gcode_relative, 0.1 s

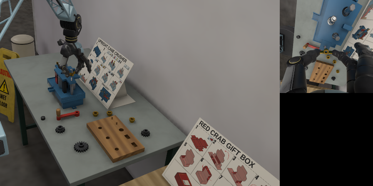R 612 459 215, 0 0 -100, 96 29 0, 36, tips 0 -32 175, 30 96 176, 0 28 177, -30 94 176. Base. Camera 86 -879 973, 51 69 -52, 83 -54 10

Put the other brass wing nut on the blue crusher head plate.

G91 G1 X0.0 Y0.0 Z0.0 A0.0 B0.0 C0.0 S21.3
